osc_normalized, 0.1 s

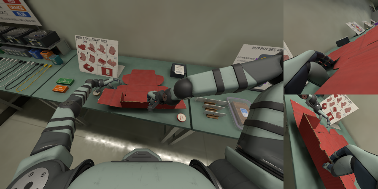R 411 -46 952, -7 13 -99, 93 37 -2, 0, tips 16 34 103, 17 44 105, 4 40 103, -10 36 101. L 636 192 847, -4 -68 -74, -62 59 -51, 44, tips 12 -11 104, 18 -67 105, 4 -68 105, -10 -68 102. Base. Head 0 54. Camera 128 1 1432, 59 0 -81, 0 -100 0

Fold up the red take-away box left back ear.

[-0.001, -0.002, 0.004, 0.000, 0.000, 0.000, 1.00, 0.000, 0.000, 0.000, 0.000, 0.000, 0.000, 0.000, 0.000, 0.000, 0.000, 0.000, 0.000, -0.001, -0.034, -0.002, -0.001, 0.010, -0.001, -0.09, 0.000, 0.000, 0.000, 0.000, 0.000, 0.000, 0.000, 0.000, 0.000, 0.000, 0.000, 0.000, 0.000, 0.000, 0.000, 0.000, 0.000]
